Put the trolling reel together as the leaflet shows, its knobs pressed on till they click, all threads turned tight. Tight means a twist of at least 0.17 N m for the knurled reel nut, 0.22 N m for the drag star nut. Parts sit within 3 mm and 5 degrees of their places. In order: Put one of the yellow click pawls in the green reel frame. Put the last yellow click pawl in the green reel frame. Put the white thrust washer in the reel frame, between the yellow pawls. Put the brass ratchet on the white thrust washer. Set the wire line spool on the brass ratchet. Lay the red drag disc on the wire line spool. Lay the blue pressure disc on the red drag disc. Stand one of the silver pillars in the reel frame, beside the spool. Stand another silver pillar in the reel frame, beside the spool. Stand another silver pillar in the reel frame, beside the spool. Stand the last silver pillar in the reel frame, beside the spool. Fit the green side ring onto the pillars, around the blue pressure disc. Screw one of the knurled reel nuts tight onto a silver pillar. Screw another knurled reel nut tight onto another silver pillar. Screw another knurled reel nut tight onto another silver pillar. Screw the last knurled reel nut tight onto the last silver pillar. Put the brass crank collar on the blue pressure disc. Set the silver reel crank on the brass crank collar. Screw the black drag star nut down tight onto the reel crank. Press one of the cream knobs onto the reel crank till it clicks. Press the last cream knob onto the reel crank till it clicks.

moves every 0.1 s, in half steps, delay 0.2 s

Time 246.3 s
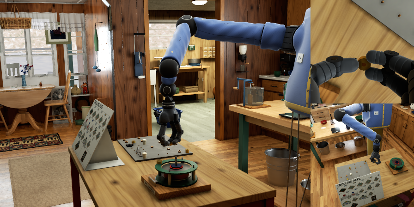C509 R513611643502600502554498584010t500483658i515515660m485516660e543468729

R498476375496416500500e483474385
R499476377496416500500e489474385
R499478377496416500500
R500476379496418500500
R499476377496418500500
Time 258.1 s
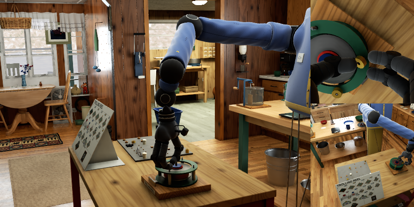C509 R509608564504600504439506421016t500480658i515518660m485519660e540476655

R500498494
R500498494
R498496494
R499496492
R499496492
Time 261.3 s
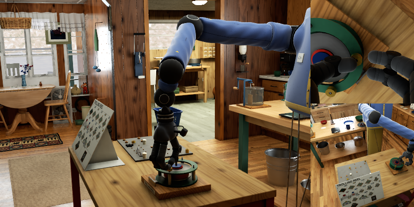C509 R508607563502600504441504420016t500480659i515518660m485519660e540476655

hold
hold
hold
R501508497
R501516497
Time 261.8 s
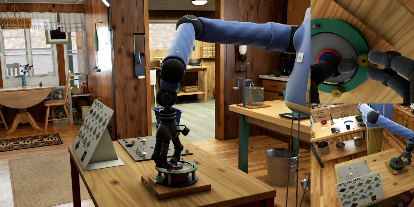C509 R509608565503600504440504420016t500480659i515518660m485519660e539476657

R502514499
hold
hold
hold
hold
R501498497500456500500e508480480
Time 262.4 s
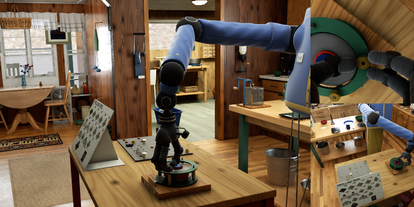C509 R509610565503600504440505420016t500480659i515518660m485519660e539478656

R501498497500410500500
R503496497501392502500e516454468
R501498497499390503500
R501498497498388501500e517456470
R499498498500386500500
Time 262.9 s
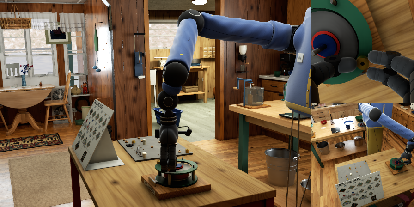C509 R509610565499600504508505400016t500480659i515518660m485519660e542468651

R503498497500384500500t500500499e521456464
R505500496500384500500
R503498497498386501500e524456468
R503498497498386501500t500501500
R505498496499386503500
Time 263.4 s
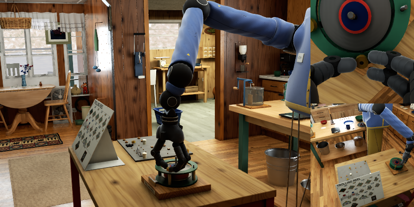C509 R508611565496600502591504458017t500479658i515518660m485519660e548454643

R506500498501384502500e525468465
R504498499500390500500
R504498499500400500500e511488483
R504498500498404501500t500502500e498502501
R504498500498404501500e493508509
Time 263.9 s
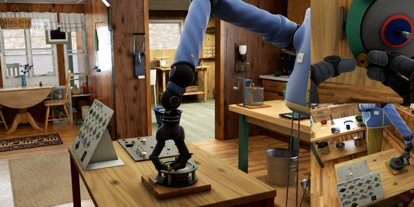C509 R509610564496600498583504555016t500480658i515518660m485519660e554445635

R503498501500404500500t500501500e493512509
R502498499500404500500t500499500e493512505
R502498499500404500500e493512505
R504498499498404501500e493512505
R504500499498404501500e494514502
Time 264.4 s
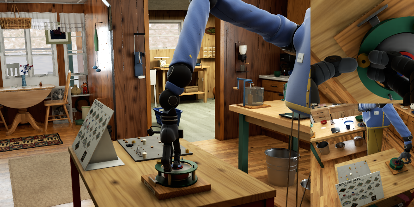C509 R509610564499600496509504599016t500480659i515519660m485519660e553445637

R502498499500404500500e496514500
R502498499500404500500i500498499e495516498
R502498499500404500500t500503500i500499499m500497500e496514495
R504498499500406500500t500505500m500495500e497516493
R503498501501406502500m500495500e499512492
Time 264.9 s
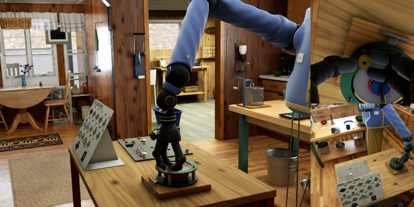C509 R509611564503600497429505570016t500480659i515519660m485518660e553447637

R503498501501422502500t500499500m500499500e498514494
R501496497500460500500t500500499i500498499m500500499
R501498497500508500500t500502497i500496498m500499498e479530525
R500498496500556500500t500504497i500495498m500497498e467542549
R501498497500590500500
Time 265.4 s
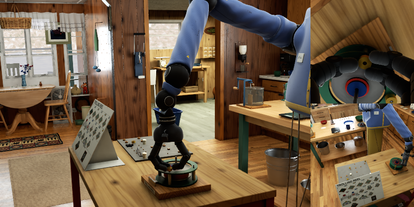C509 R509611565504600499404504529012t500483658i515519660m485515660e551449639

R503498497500606500500t500503499m500496498
R503498497500612500500
R503498497500612500500
R501498497500612500500m500496498
R502498499501610497500i500496498
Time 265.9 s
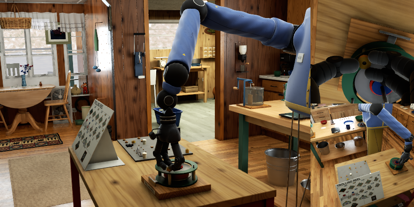C509 R509611564501600496466504594010t500484657i515518660m485515659e543460653

R502498499501610497500t500503499i500496498e484552521
R502498499502610499500
R502500499500610500500t500504499m500497499
R502500499500606500500i500496498
R502500499502604499500e493548505
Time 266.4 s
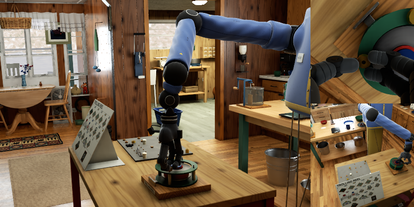C509 R509611564497600496561505579009t500483658i515518660m485512658e539473661

R502500499502600499500e498530494
R504500500502592499500
R504500500500586500500e498532494
R504500500500590500500
R504500500500598500500
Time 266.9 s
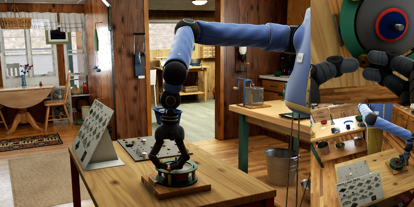C509 R508611564495600500600505502008t500483658i515517659m485511658e538481662

R504500500501604497500
R504500500501604497500e499542492
R504502500500604500500
R506502500500604500500
R506500498500604500500
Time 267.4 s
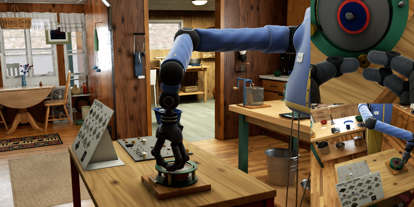C509 R508611565497600503561504421008t500484658i515517660m485511658e537491662

R506502498502602499500e502538493
R506500498502602499500
R504500499499604498500
R503500497499604498500
R503500497500602500500e503528503
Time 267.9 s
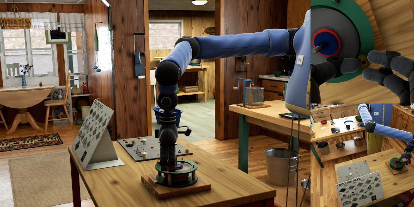C509 R509611565501600504471504404008t500484658i515517659m485511658e537501663

R503500497500600500500t500505498i500495498m500498499
R503502497500600500500e501516502
R503502497500600500500i500496499e500512506
R503500497500584500500t500503499i500497499m500499500
R501500497500546500500t500501500i500499500m500501500e500500500
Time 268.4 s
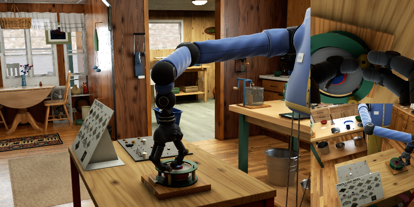C509 R509611565504600502406504466008t500483658i515517659m485511658e537506665

Rt500499500i500501500m500502500
Rt500497500i500503500m500503500
Rm500503500
R501500497i500500499
Ri500499500
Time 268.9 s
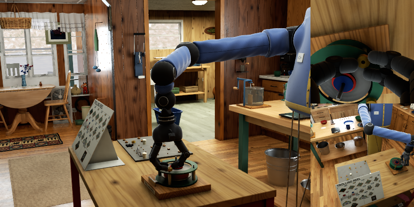C509 R509611565504600501401504486012t500481658i515519660m485513658e537506666

R503498497500484500500e500480489
R503496497500448500500
R503494497501418502500i500499500e502460478
R503496497500402500500
R501496497500398500500
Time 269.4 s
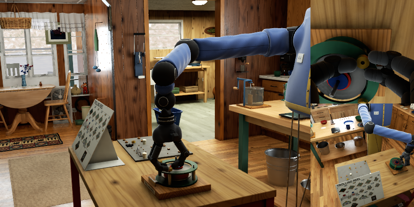C509 R509611565504600502411504455013t500480658i515518659m485514658e537500663

R504500499500396500500e501470480
R503498497498396501500
R505498496500396500500m500501502e504460482
R505498496501396502500m500502502
R504498494501394502500m500502502
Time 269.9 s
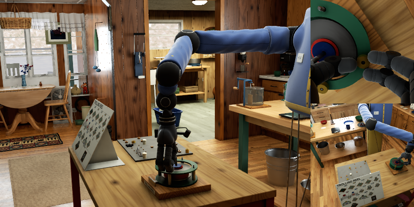C509 R509611565501600504485504401012t500480658i515518659m485513657e538489660

R505498496500394500500e505464490
R506498498500392500500m500503502
R503498497498392501500m500501500e507458489
R502498495498392501500t500501500
R502500495501390502500m500499499
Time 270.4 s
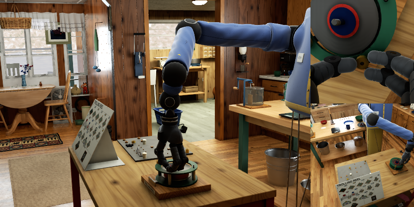C509 R509611565497600503574504433014t500480658i515518659m485515659e539478657

R503500497501390502500e511458483
R505498496500392500500t500502500
R506496498498392501500
R506498498498390501500t500502499e513462482
R504498500500390500500
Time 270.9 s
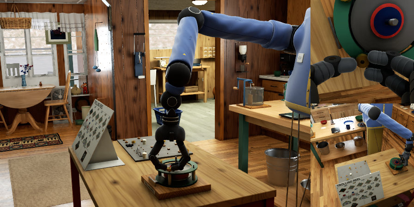C509 R509611564496600499596505527013t500480659i515518659m485514658e542465654

R504498499500392500500
R504498499498390501500e519464470
R504500499498388501500
R504498499498386501500
R502498499500386500500
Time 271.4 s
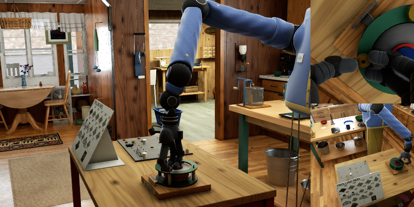C509 R509611564499600496528504596013t500481658i515519660m485514658e547453646

R502498499500392500500t500499500i500497499
R503498497498398501500i500497499
R504498499498402501500t500500501i500499500m500502502e509498479
R502496499500404500500t500502500i500498499m500501501e499512492
R502498499500406500500t500504499i500496498m500499500e496516495
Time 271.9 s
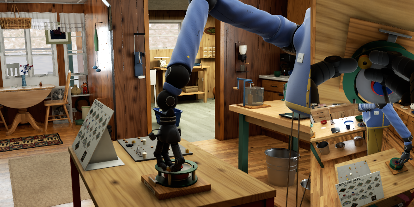C509 R509611564503600497435504576014t500481658i515520661m485514658e553446637

R502498499501434502500t500505498i500495497m500497499e495516498
hold
R502498495500526500500t500504498i500494497e476534532
R502498495500570500500
R501498497500598500500m500496499
